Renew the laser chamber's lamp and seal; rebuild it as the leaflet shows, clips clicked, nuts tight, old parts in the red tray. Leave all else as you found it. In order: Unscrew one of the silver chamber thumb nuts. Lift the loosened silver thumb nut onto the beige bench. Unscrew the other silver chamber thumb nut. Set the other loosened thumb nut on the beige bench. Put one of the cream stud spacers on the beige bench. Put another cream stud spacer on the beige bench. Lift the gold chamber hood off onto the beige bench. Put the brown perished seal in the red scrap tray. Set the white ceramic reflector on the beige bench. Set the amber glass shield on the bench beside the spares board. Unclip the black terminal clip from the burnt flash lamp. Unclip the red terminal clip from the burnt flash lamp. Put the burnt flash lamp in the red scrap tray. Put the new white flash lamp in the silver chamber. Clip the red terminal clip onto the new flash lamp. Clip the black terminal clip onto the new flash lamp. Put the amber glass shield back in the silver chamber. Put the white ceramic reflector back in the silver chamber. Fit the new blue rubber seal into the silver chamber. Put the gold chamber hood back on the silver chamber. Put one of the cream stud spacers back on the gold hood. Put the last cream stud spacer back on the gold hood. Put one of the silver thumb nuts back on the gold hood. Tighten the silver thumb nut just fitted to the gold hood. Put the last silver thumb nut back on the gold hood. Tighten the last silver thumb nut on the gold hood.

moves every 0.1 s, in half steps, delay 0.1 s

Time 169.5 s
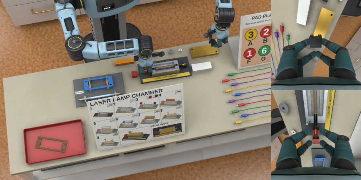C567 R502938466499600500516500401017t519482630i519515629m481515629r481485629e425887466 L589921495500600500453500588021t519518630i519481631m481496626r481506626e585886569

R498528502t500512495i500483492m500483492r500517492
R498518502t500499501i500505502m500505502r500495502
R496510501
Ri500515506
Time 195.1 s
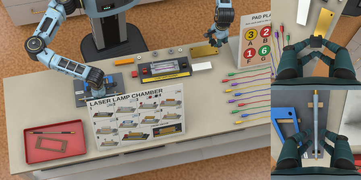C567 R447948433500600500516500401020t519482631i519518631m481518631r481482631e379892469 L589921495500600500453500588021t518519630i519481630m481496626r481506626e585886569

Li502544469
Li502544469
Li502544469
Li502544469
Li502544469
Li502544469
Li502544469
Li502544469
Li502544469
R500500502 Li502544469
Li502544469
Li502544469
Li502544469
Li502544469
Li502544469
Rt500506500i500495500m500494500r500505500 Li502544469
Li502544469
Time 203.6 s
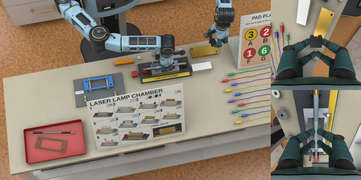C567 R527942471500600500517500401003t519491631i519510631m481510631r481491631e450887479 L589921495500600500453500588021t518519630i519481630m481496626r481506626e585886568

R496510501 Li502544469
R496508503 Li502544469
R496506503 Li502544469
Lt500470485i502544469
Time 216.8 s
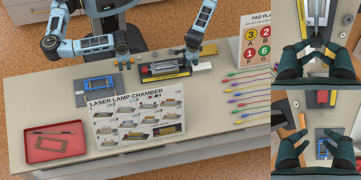C567 R470926468502600499516499401040t518472631i519528631m481528631r481472631e391882466 L557938476500600500483500598021t518519630i519481630m481496626r481506626e580890549

R354476511 Li503544470
R366478511 Li503544470
R390482510501500504500 Li503544470
R424488508 Li503544469
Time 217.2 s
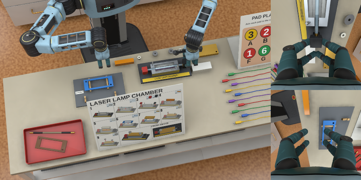C567 R450923469502600500516499401040t518472631i519528631m481528631r481472631e374883472 L557938475500600500483500598021t518519630i519481630m481496626r481506626e580890549

R458494505 L500500502i503544469
Li503544470
Li503544470
Li503544470
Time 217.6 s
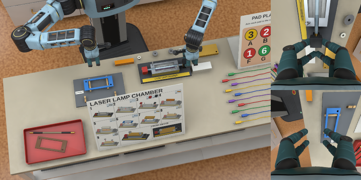C567 R441921470501600500516500401040t518472631i519528631m481528631r481472631e366884477 L557938475500600500483500598021t518519630i519481630m481496626r481506626e580890549

Li503544470
Li503544470
Li503544470
Li503544470
L500500502i503544470
R500498502 Li503544470
Li503544470
Li503544470
Li503544470
Li503544470
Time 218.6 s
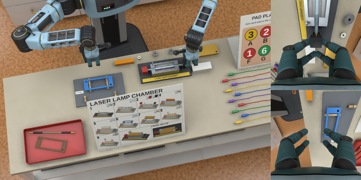C567 R441921470500600500516500401040t518472631i519528631m481528631r481472631e366884477 L557938476500600500483500598021t518519630i519481630m481496626r481506626e580890549

Li503544470
L498502502i503544470
L498508502i503544470
L498512502i503544470
L498514502i503544470
L498516502i503544470
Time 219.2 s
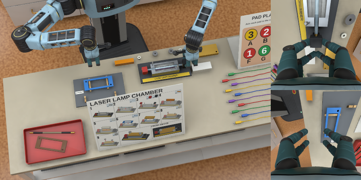C567 R441921470500600500516500401040t518472631i519528631m481528631r481472631e366884477 L557940476500600500483500598021t518519630i519481630m481496626r481506626e580890549

L498518502i503544470
L498518502i503544470
L500518502i503544470
L500518502i503544470
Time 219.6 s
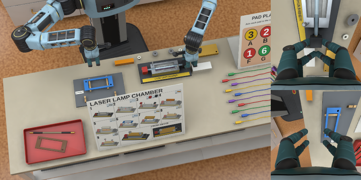C567 R441921470500600500516500401040t518472631i519528631m481528631r481472631e366884477 L557943476500600500483500598021t518519630i519481630m481496626r481506626e580891549

L500518502i503544470
L498518502i503544470
L498520502i503544470
L498520502i503544470
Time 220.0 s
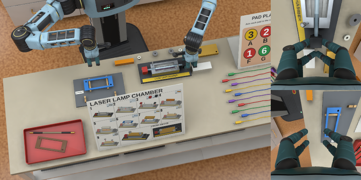C567 R440921470500600500516500401040t518472631i519528631m481528631r481472631e366884477 L557944476500600499482501598021t518519630i519481630m481496626r481506626e580892549

Li502544470
Lt500470484i500543471
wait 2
Rt500498501i500502501m500502501r500498501 L500518500
Rt500489503i500511503m500511503r500488503
Rt500476503i500524503m500525503r500475503
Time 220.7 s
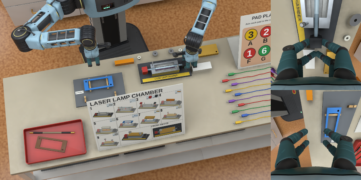C567 R440921470500600500516500401041t518471631i519529631m481528631r481472631e367884477 L557945476499600499482501598021t518519630i519481630m481496626r481506626e580892549

Rt500469500i500532500m500532500r500467500
Rt500474497i500528497m500528497r500472497
hold
Rm500508498 Lm500526480r500474480
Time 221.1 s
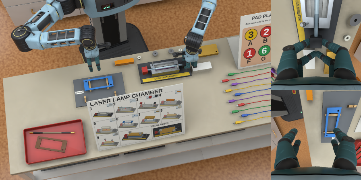C567 R440921470500600500516500401102t518440633i519558633m481558633r481442633e367884477 L557945476499600499482501598021t518519630i519481630m481496626r481506626e580892549

Lm500525480r500475480
Lm500524481
R511506502t500512500i500488500m500488500r500512500e506494497 L498512500t500484494i500525490m500512492r500488492
R528514508m500488500r500512500e518494487 L498504500t500499500i500499500m500497500r500504500e495490497
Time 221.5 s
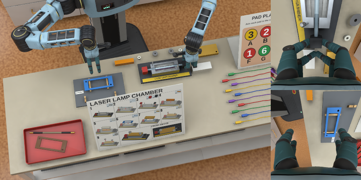C567 R440921470500600500516500401112t518435631i519565631m481566631r481435631e367884477 L557945476499600499482501598021t518519630i519481630m481496625r481506626e580892549

R555530517t500511500i500489500m500489500r500511500e544494473 L498498502t500502500i500498500m500494500r500506500e499490496
R583544527t500510499i500490499m500490499r500510499 L498494502t500504500i500496500m500492501r500508501
R605556538t500511497i500489499m500489499r500511499 L500482502t500508500i500493500m500484503r500515503
R618564544t500511492i500489494m500489495r500511495 L500466502t501509501i500492500m500483504r500515504
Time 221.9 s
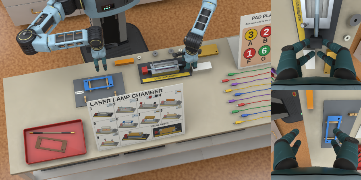C567 R452928473499600500516500401079t518454630i519548631m481549631r481451631e377884471 L557944475500600500483500598031t518524630i519477630m481487627r481515627e580891549

R618564544t500517483i500487487m500487487r500513487 L505448505500498500500t501504501i500496501m500485504r500513504
R608558539t500515484i500484483m500484483r500516483 L512430510502492500500r500508503
R584546533t498511488i500486485m500486485r500514485 L530424522502486500500r500505501
R561532525t499508493i500490489m500490489r500510489 L557430537500480500500t500499500m500497501
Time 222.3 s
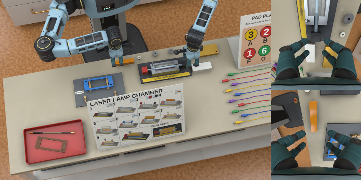C567 R469937478498600500516500401046t519471614i519533618m481533618r481467618e392885465 L558936476500600500480500598040t519529631i519472631m481473630r481527631e580889549

R537520516t500507496i500492493m500492493r500508493 L581444552500476500500
R522512511t500502498i500493496m500493496r500507496 L599456561500474500500
Rt500502499i500497498m500498498r500502498 L606464564502472500500
R504504501502500498500t501500500m500499499r500501499 L606466564502472500500m500501500r500499501
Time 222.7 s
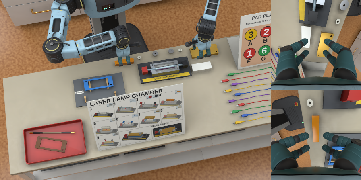C567 R475940481499600500516500401029t518477609i519523609m481523610r481477610e401887464 L571927484500600499468500595039t519528631i519472631m481471631r481529631e583887557

Rt500504499i500496498m500496498r500504498 L594470558502474500500
Rt500501500i500499500m500499500r500501500 L575476549502478500500r500499500
Rt500504498i500494497m500493497r500507497 L550484534
Rt500499501i500500501m500500501r500500501 L528490520500492498500
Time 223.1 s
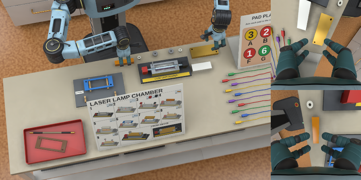C567 R476941481500600500516500401025t519480608i519521608m481521608r481479608e401887464 L587922493499600500454500589039t519528631i519472631m481472631r481528631e584887567

Rt500499501i500501501
hold
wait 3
L496498501
hold
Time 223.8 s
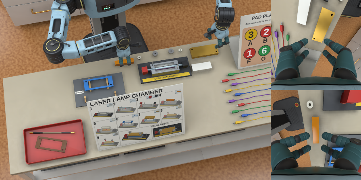C567 R476941481500600500516500401025t519479609i519521609m481521609r481479609e401887464 L589921495500600500452500588039t519528631i519472631m481472631r481528631e585887569

L494498499
hold
L496498501
hold
hold
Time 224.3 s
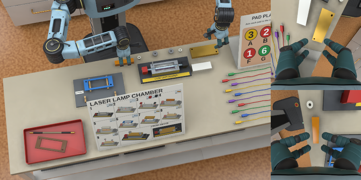C567 R476941481500600500516500401025t519479609i519521609m481521609r481479609e401887464 L589921495500600500452500588039t519528631i519472631m481472631r481528631e585887568

R496514503
R496532503e502508500
R496550503
R498556500
R498548500
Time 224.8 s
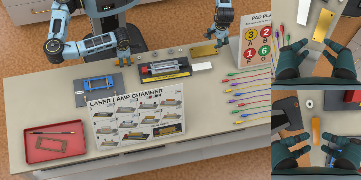C567 R476945481500600500516500401025t519479609i519521609m481521609r481479609e401888464 L589921495500600500452500588039t519528631i519472631m481472631r481528631e585887569

R498536500
R498522500
R496514503
hold
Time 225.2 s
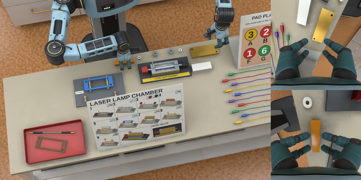C567 R476952481500600500516500401025t519479609i519521609m481521609r481479609e401892463 L589921495500600500452500588039t519528631i519472631m481472631r481528631e585887569

hold
R498500500
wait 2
Rt500505500i500495500m500495500r500505500
hold
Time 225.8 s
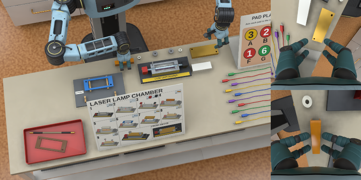C567 R476953481500600500516500401025t519479609i519521609m481521609r481479609e401892463 L589921495500600500452500588039t519528631i519472631m481472631r481528631e585887569

Rt500505500m500495500r500505500
Rt500505500i500495500m500495500r500505500
Rt500500499i500499500m500499499r500501499
Rt500501498i500498498m500497497r500503497
